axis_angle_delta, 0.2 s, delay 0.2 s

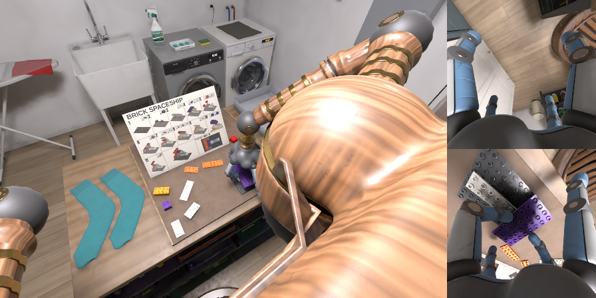R 355 -517 922, -3 1 -100, 36 93 0, 53, tips 0 -37 168, 124 0 174, 0 35 166, -115 0 177. L 554 475 1067, 0 0 -100, 0 -100 0, 195, tips 0 110 179, 110 0 179, 0 -110 179, -110 0 179. Base. Head -50 48. Camera 87 -63 1669, 43 -50 -75, -76 -65 0

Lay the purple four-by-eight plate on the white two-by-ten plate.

right position: 0.1 0.2 -0.2; rotation: -0.23 0.32 0.92 4.0; gripper: 3.8; thumb: 0.0 0.8 -0.4; index: 0.5 0.0 -0.3; middle: -0.2 -1.1 -0.6; ring: -0.1 0.0 0.0
left position: 0.0 0.0 0.0; rotation: -0.74 -0.67 0.04 0.1
base: 0.0 0.0 0.0
